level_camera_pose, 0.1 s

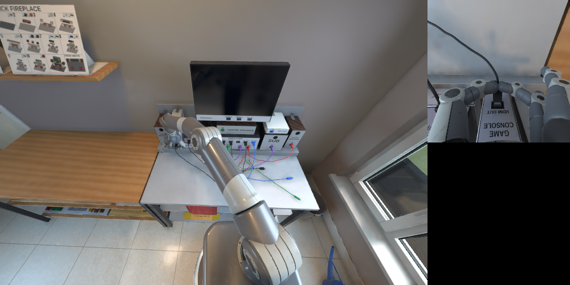R -287 816 689, -6 99 9, -100 -7 4, 0, tips 0 -13 158, 30 95 176, 0 8 161, -30 95 176. Base. Camera 921, 0 74 68, 100 0 0
R428704422494599509400493504000t500500500i500500500m500500500r500500500 B500500500

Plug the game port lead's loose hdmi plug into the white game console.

R428704424494599509400493504000t500513492m500479485r500501500
